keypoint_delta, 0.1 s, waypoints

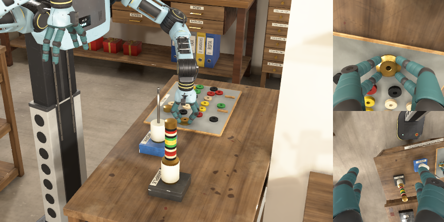R -288 501 1304, 0 100 0, 52 0 86, 112, tips 19 -66 131, 19 66 131, -19 66 131, -19 -66 131. L 80 924 1670, 0 100 0, -99 0 16, 26, tips 19 21 129, 19 -21 130, -19 -22 130, -19 22 130. Base. Camera 953, 0 47 88, 100 -1 0

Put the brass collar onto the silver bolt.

R501500500500500500500500500t500500500i500500500m500500500r500500500 L501490501514500495482500501t500479491i500534482m500535482r500464481 B500500500
